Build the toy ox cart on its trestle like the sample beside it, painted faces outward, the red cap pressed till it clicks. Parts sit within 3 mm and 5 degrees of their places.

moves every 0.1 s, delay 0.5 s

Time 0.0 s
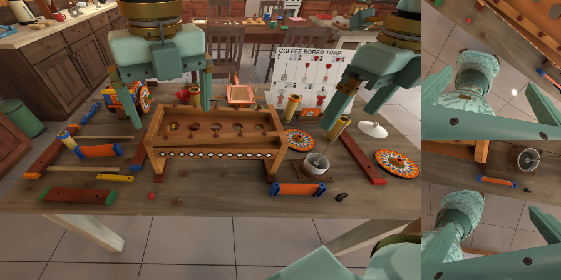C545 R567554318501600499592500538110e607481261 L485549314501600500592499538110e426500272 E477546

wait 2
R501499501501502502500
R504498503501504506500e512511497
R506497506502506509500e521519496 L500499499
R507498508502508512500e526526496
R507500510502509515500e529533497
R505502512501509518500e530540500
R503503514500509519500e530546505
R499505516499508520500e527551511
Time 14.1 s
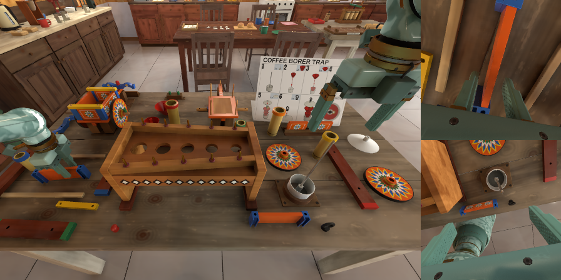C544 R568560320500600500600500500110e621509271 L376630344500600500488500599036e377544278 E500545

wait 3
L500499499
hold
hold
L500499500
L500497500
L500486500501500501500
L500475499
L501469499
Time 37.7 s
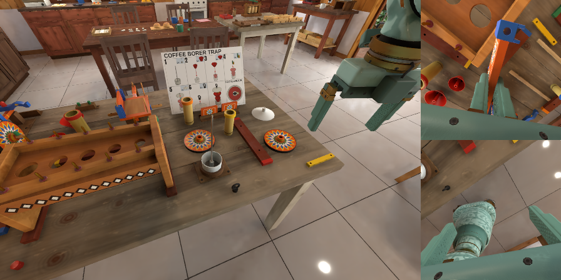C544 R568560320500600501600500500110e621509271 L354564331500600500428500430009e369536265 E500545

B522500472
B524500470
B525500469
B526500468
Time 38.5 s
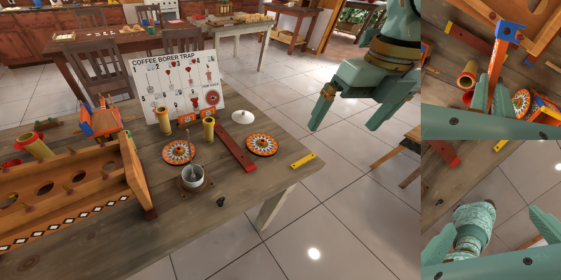C544 R568560320500600501600500500110e622509271 L354564331500600500428500430009e370536267 E500545

B525501469
B523501471
B521500474
B519500476
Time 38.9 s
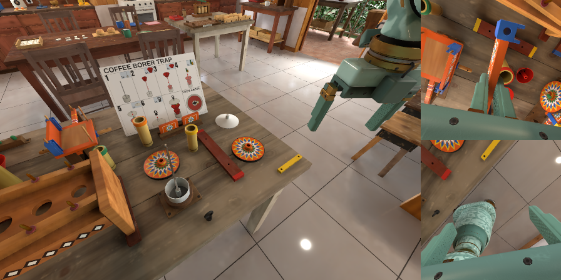C544 R568560320500600500600500500110e621509271 L354564330500600500428500430009e369536264 E500545

B517500478
B514500482
B512500486
B509500489
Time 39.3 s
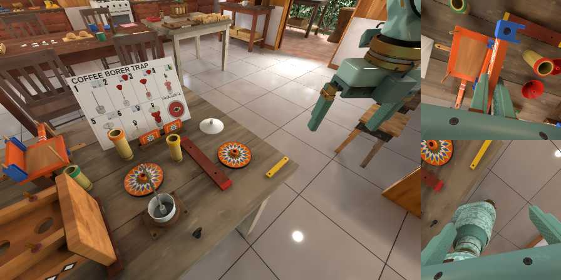C545 R568560320500600500600500500110e621509271 L354564330500600500428500430009e369536264 E500545

B506500492
hold
hold
hold
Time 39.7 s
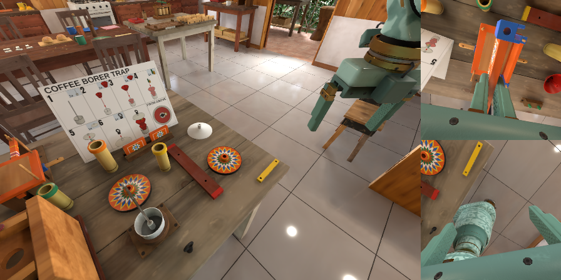C545 R568560320500600500600500500110e621509271 L354564330500600500428500430009e369536264 E500545

hold
hold
hold
hold
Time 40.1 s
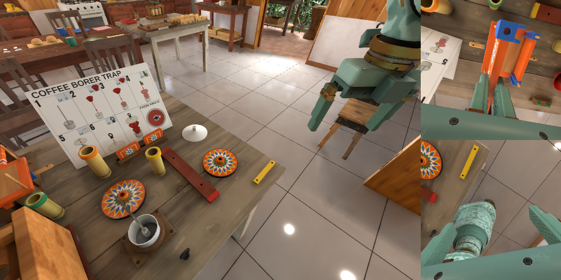C545 R568560320500600500600500500110e621509271 L354564330500600500428500430009e369536264 E500545

L500511500
L501524500
L501532500
L501535500
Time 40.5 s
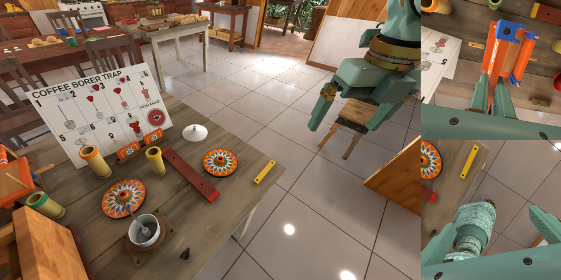C544 R568560320500600500600500500110e621509271 L354564330500600500428500430009e369536264 E500545

L502531501
L501523500
L501512500
hold
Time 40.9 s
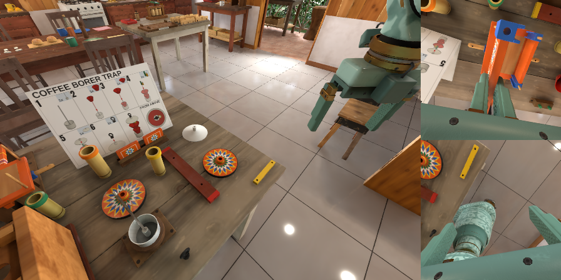C544 R568560320500600500600500500110e621509271 L354570331500600500428500430009e369538263 E500545

hold
L500499499
L500500499
L500505499500500499500
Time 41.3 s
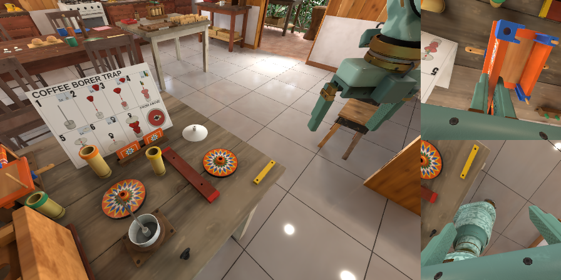C544 R568560320500600500600500500110e621509271 L355583331500600500428500430009e368543261 E500545

L500510499501500499500
L500510499501500499500
L500508499
L500508499
L500510499
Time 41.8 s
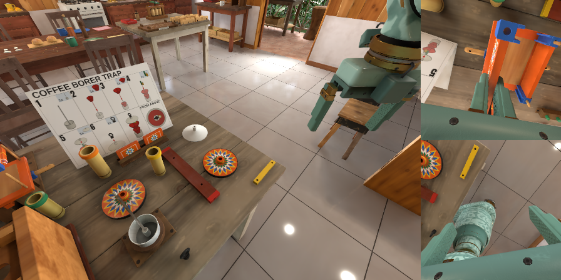C544 R568560320500600500600500500110e621509271 L355584331500600500428500430009e367543261 E500545

L500514499
L500518500
L500519500
L501519499
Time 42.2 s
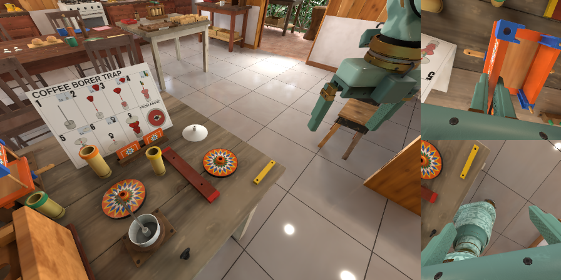C544 R568560320500600500600500500110e621509271 L355589331501600501428502430009e367544260 E500545

L501519499
L500518499
L500514500
L500509500
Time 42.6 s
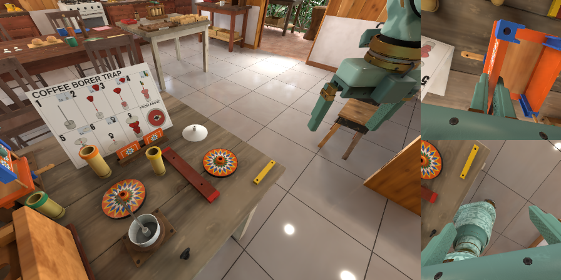C544 R568560320500600500600500500110e621509271 L355595331501600501428501430009e367546259 E500545

L500504499
hold
hold
L500500500500500500513
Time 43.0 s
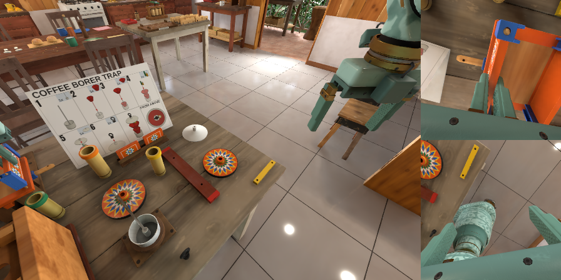C544 R568560320500600500600500500110e621509271 L355604331501600501428502430009e367549259 E500545

hold
hold
hold
L501497499
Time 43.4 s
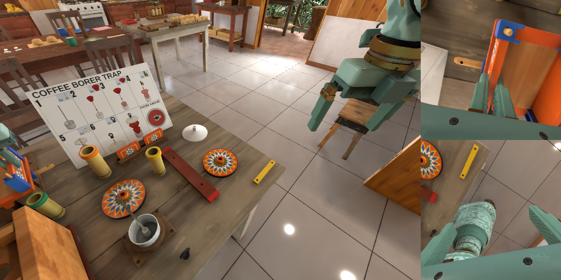C544 R568560320500600500600500500110e621509271 L355607331501600501428502430009e367549259 E500545

L500484499
L501471501500499500500
L511468505500493500500
L523473511500486500500
L534485518499478500500
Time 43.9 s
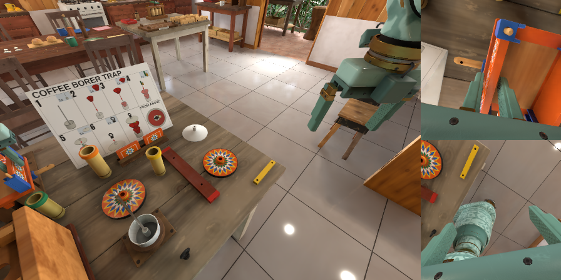C544 R568560320500600500600500500110e621509271 L355607331501600501428501430022e367549259 E500545

L542496523499472500500
L546500525500470501500e512498526
L546500525500470501538e514496526
L546499524500470500500e516496527
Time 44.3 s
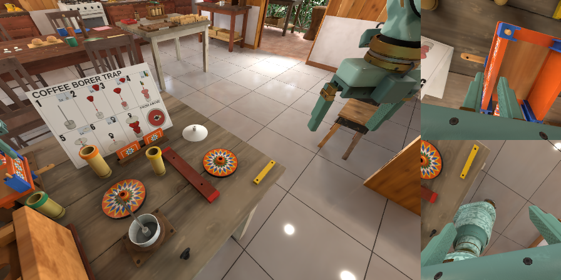C544 R568560320500600501600500500110e621509271 L357597332501600501432502427022e367547260 E500545

L546499524500470500500
L546500525501470500500
L546500525501470500500
L546499524500470500500
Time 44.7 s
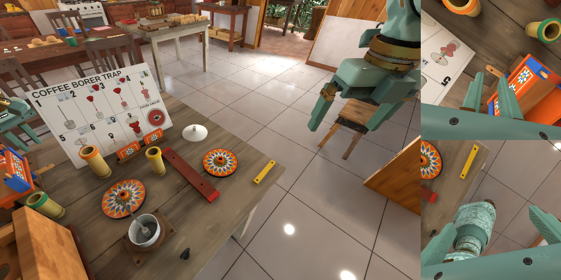C545 R568560320500600500600500500110e621509271 L374593341500600500465500407022e371546269 E500545

L546501524500470500500
L542510522501470500500
L534521518501473500500
L520535510500481500500
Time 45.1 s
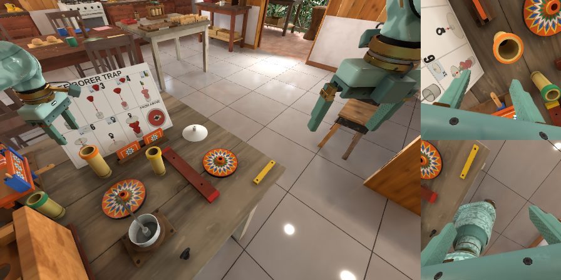C544 R568560320500600500600500500110e621509271 L395593352500600500510500400060e380545281 E500545

L506545502500488500500
L499542499501494500500
L498532499
L500517499
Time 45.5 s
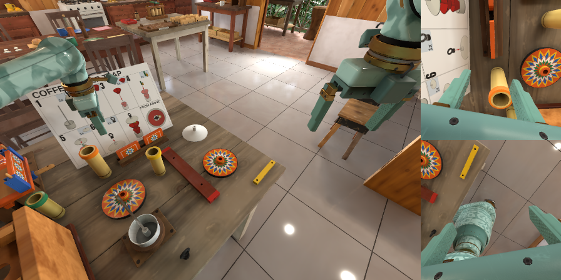C544 R568560320500600500600500500110e621509271 L415595363500600499553500415060e392543294 E500545

L500505499
L500500499
hold
L500501501500500500476
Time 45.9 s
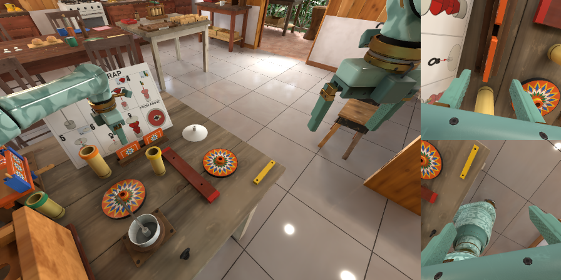C545 R568560320500600500600500500110e621509271 L420612365500600499570499428060e398551297 E500545

L504506506
L508513511
L507519509
L503521504
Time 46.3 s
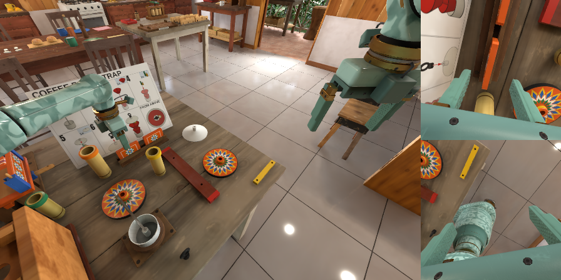C544 R568560320500600500600500500110e621509271 L420617365500600500570500428060e398554297 E500545

L500517501501500500500
L500512500
L500506500
hold
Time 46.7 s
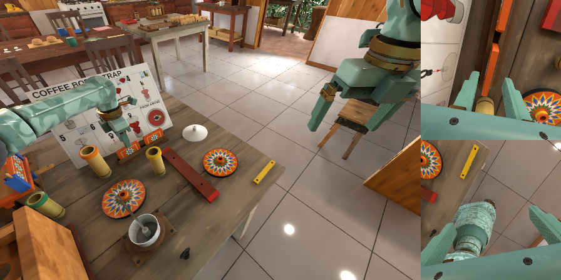C544 R568560320500600500600500500110e621509271 L422620368500600499570500428036e402555299 E500545

hold
L500499499500500500464
hold
hold
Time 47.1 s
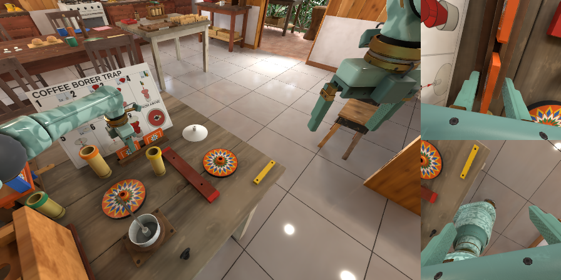C544 R568560320500600500600500500110e621509271 L423628369500600500570500428036e406559300 E500545

hold
hold
hold
L500488500
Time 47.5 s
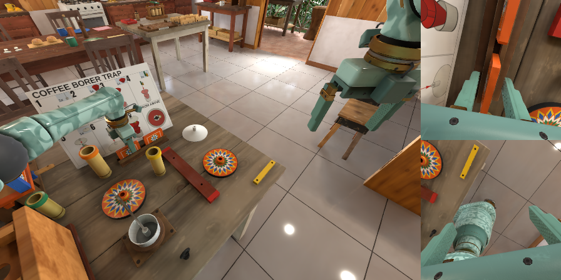C544 R568560320500600500600500500110e621509271 L423628369500600500570500428021e406560300 E500545

L500476500e493485500
L500471500500499499500
L500471499
L499469500501501501500
L499466500502502502500
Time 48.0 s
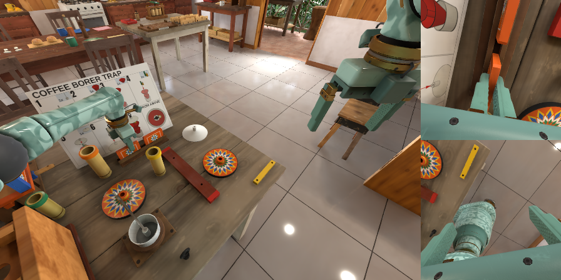C544 R568560320500600500600500500110e621509271 L423628369500600500570500428008e406560300 E500545

L499459499504503502500
L497454497506505504500
L492454490507507506500
L488458483508508507500
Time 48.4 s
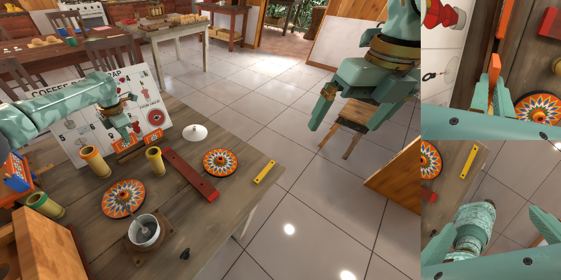C544 R568560320500600500600500500110e621509271 L423615369501600500570500429008e402553300 E500545

L484463476510509508500
L482468473510510508500
L483474475508509507500
L487481481506507506500
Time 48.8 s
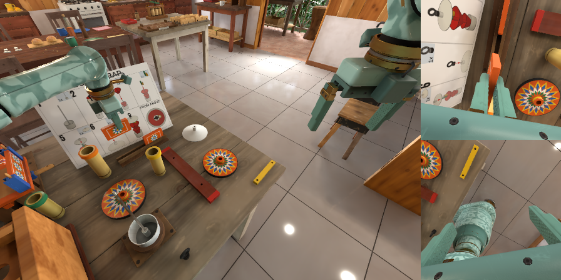C544 R568560320500600500600500500110e621509271 L421597368495600508565509425008e397545297 E500545

L493490490503504504500
L498497496
hold
hold
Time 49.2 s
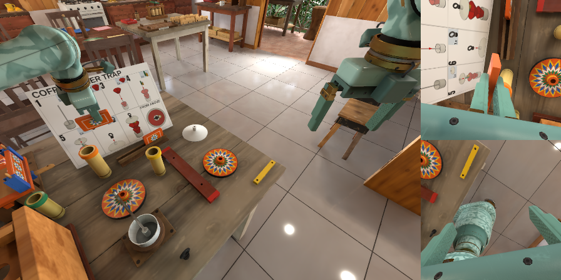C544 R568560320500600500600500500110e621509271 L414581358486596525552528419008e384538286 E500545

B499501501
B496505510
B489513526
B481522542
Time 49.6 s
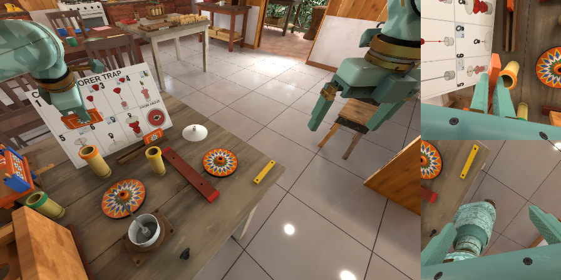C544 R568560320500600500600500500110e621509271 L412577354483594529546534418008e379537280 E500545

L496500497501500499500 B476528553
B475529558
B476527555
B480523545
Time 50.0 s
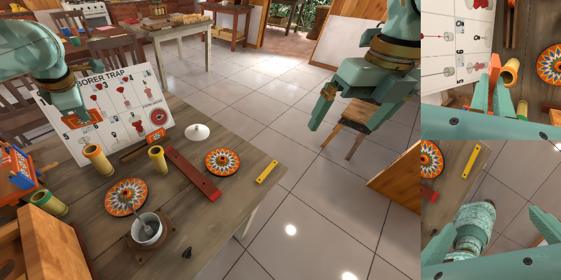C545 R568560320500600500600500500110e621509270 L412577354482594529546534418008e379537281 E500545

B487516530
B494507513
hold
hold
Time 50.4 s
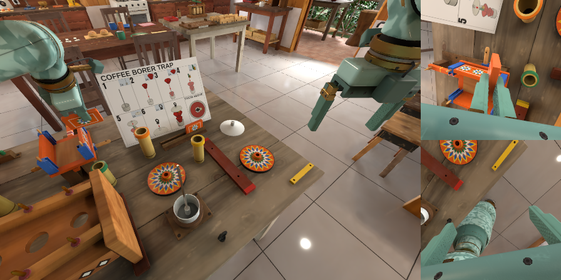C544 R568560320500600500600500500110e625509270 L412578354483594530547534418008e382537284 E500545

L500499500
hold
hold
hold
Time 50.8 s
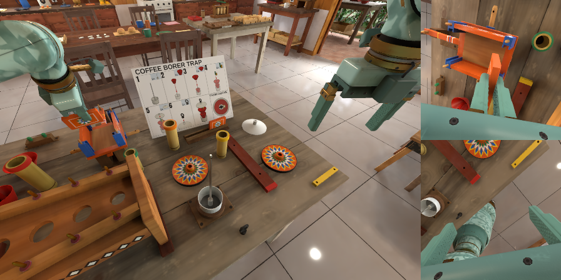C544 R568560320500600501600500500110e622509271 L412578354484594530547534418008e379537280 E500545

hold
hold
hold
L500507500
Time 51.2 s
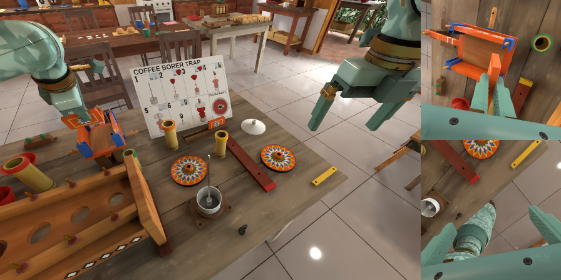C544 R568560320500600501600500500110e621509271 L412578354483594530546534418008e379537280 E500545

L501515501
L501517501
L501514500
L501508499
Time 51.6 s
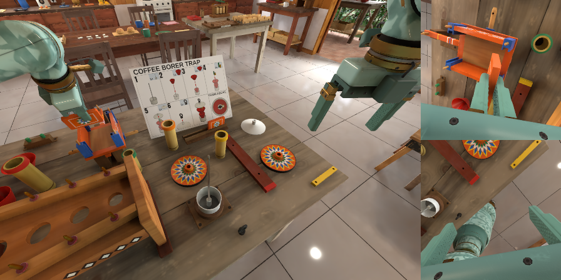C544 R568560320500600500600500500110e621509271 L412577354483594530546534418008e379537280 E500545

hold
hold
L500505499500501500500
L500511498
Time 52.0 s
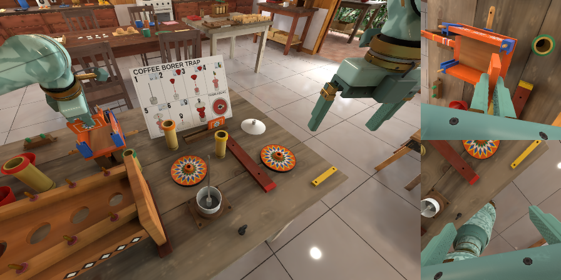C544 R568560320500600500600500500110e621509271 L412584355483594530546534418008e379539280 E500545

L500513499
L500512500
L500511499
L500508499
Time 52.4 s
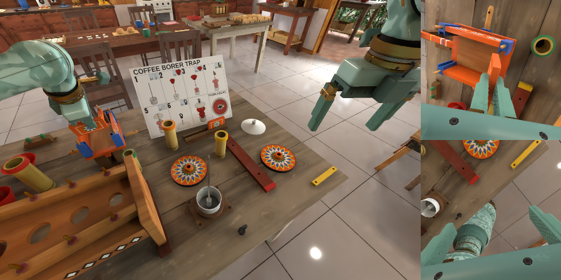C544 R568560320500600500600500500110e621509271 L412585355483594530546534418008e378540280 E500545

L501504498499500499500
L501502497498500498500
L500501499493500496500
L499501501488500493500
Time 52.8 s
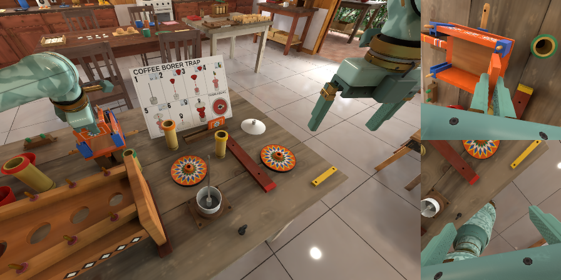C544 R568560320500600500600500500110e621509271 L412592354483594530546534418008e378543280 E500545

L498501503485500492500
L498502503485500492500
L498502503488500493500
L499504503492500495500
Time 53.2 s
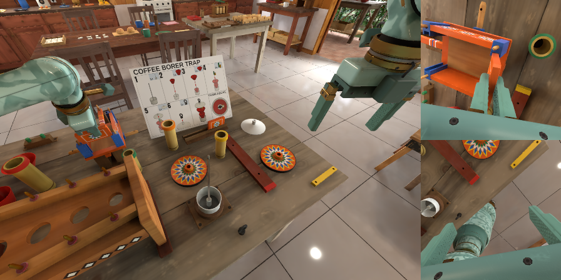C544 R568560320500600501600500500110e621509271 L412593354485595527546531417008e378544280 E500545

L499508502496500498500
L499513500
L500516500
L500518499
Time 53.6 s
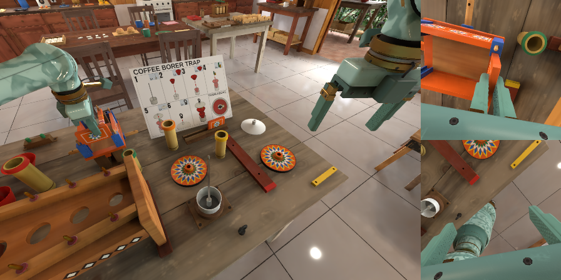C545 R568560320500600500600500500110e621509271 L411594355497600506549506413008e383543285 E500545

L500515499
L499512499
L500508500
L500506500
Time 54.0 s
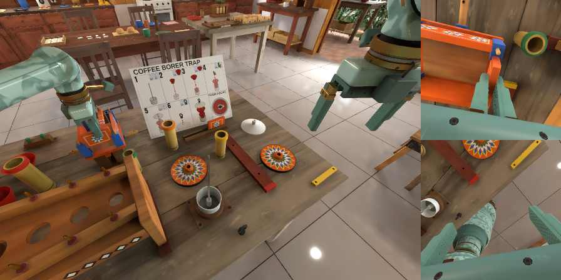C544 R568560320500600500600500500110e621509271 L411598356500600500549500413008e386544288 E500545

L500503500
hold
hold
R500511509500501500462 L500502499500500500513
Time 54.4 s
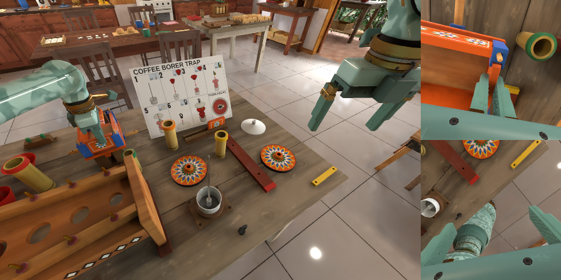C544 R568560320500600500600500500110e621509271 L411605356500600500549500413008e386548288 E500545

R500523518 L500499499
R500531524500501500500 L500487500
R500535527500502500500 L500473500
R501537528501503500500 L502465495
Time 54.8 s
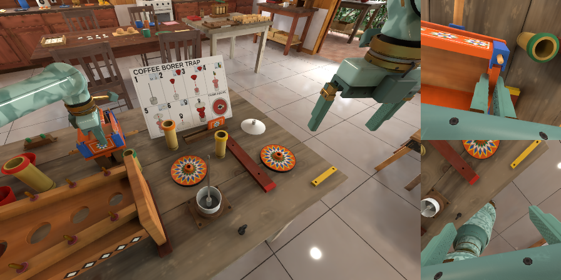C544 R568560320500600501600500500110e621509271 L411606357500600500549500413008e386549288 E500545

R501538529501503500500 L506463490
R500538529501502500500 L513466480
R500538529501502500500 L518469472
R500538529501502500500 L520471467
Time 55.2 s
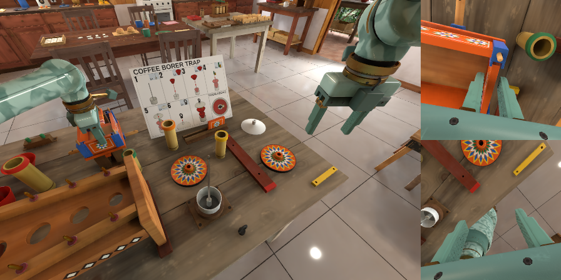C545 R568571328500600500600500498072e620513276 L411602356500600500549500413021e386548288 E500545

R500538529501502500500 L521472466
R501538530501502500500 L521472466
R501538529501502500500 L521472467
R500539526501502500500 L521472467499500499500
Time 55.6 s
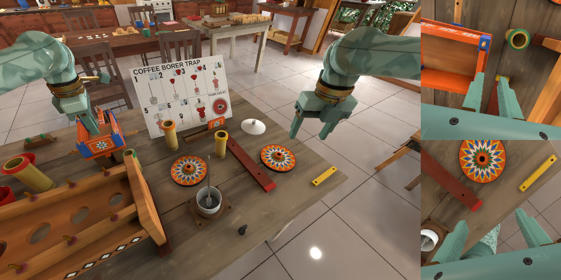C545 R568588341500600499600500494072e615521285 L415587350500600501549501413021e383540285 E500545

R500539522501502500500 L520474468
R500534513 L517477473
R500527504 L513483479
R499515500 L508491488
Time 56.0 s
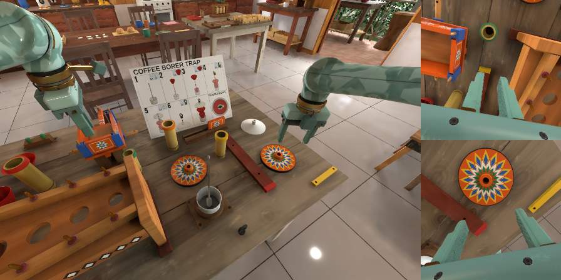C544 R569605354500600499600500490072e608531294 L424575335500600501548501413021e379533280 E500545

L502497496
L500499499
hold
hold
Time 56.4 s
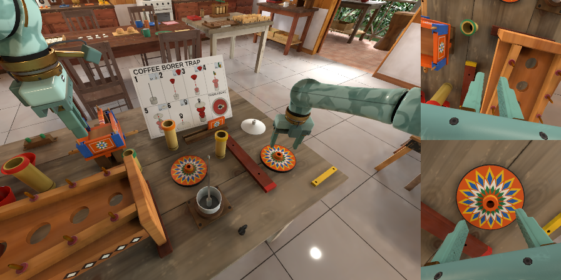C545 R569621361500600499599500488072e599543300 L432564323500600501548500413021e378526276 E500545

hold
hold
hold
hold
R502509503500500500480e495503502
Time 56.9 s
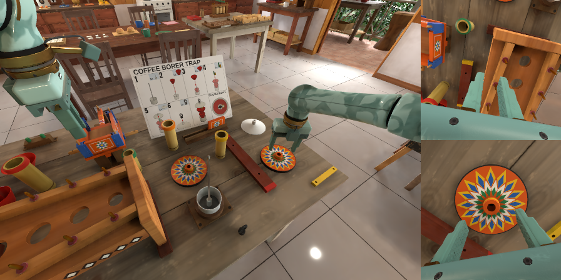C544 R569624362500600500599500488072e599545301 L433563321500600500548500413021e378524276 E500545

R503519505
R501522504500500501500
R500522501
R501517500
R500511500
R499506500
